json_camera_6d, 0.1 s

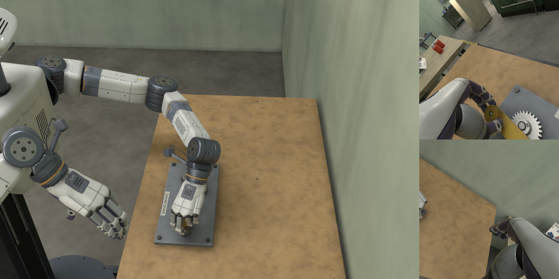R -232 166 973, 1 77 64, 97 14 -19, 96, tips 15 -12 123, 21 106 124, 4 106 125, -13 107 122, -28 104 102. L -72 238 1336, 2 77 64, 44 -58 69, 21, tips 23 -29 124, 24 -66 126, 5 -63 125, -10 -41 57, -21 -40 52. Camera 1105, -1 -77 -64
{"right": {"position": [-0.232, 0.166, 0.973], "rotation": [0.231, -0.627, 0.744, 0.973, 0.139, -0.185], "gripper": 0.096, "thumb": [0.015, -0.012, 0.123], "index": [0.021, 0.106, 0.124], "middle": [0.004, 0.106, 0.125], "ring": [-0.013, 0.107, 0.122], "little": [-0.028, 0.104, 0.102]}, "left": {"position": [-0.072, 0.238, 1.336], "rotation": [-0.900, -0.266, 0.345, 0.435, -0.579, 0.690], "gripper": 0.021, "thumb": [0.023, -0.029, 0.124], "index": [0.024, -0.066, 0.126], "middle": [0.005, -0.063, 0.125], "ring": [-0.010, -0.041, 0.057], "little": [-0.021, -0.040, 0.052]}}

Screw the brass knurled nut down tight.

{"right": {"position": [-0.233, 0.165, 0.973], "rotation": [0.232, -0.627, 0.744, 0.973, 0.139, -0.187], "gripper": 0.096, "thumb": [0.015, -0.012, 0.123], "index": [0.021, 0.106, 0.124], "middle": [0.004, 0.106, 0.125], "ring": [-0.013, 0.107, 0.122], "little": [-0.028, 0.104, 0.102]}, "left": {"position": [-0.075, 0.236, 1.335], "rotation": [-0.790, -0.384, 0.478, 0.613, -0.516, 0.598], "gripper": 0.006, "thumb": [0.017, -0.060, 0.111], "index": [0.021, -0.046, 0.119], "middle": [0.006, -0.051, 0.119], "ring": [-0.010, -0.042, 0.056], "little": [-0.021, -0.041, 0.051]}}
